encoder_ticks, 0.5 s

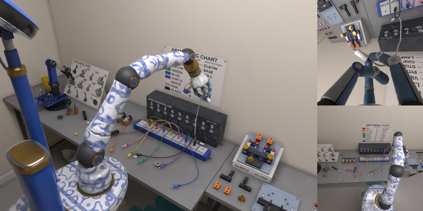R joints 8 31 -5 63 -14 64 -54, 656 -193 1199, 31 -35 -88, 70 71 -3, 14, tips 0 29 103, 8 1 143, -9 1 143. Torso joints 575. Base. Camera -372 -681 1841, 67 52 -53, 62 -79 1
2145,2398,1987,2766,1884,2775,1429,14,0,29,103,8,1,143,-9,1,143,575,0,0,2048

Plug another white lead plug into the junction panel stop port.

2164,2457,2002,2661,1864,2698,1341,13,0,29,103,-8,0,134,7,1,135,575,0,0,2048
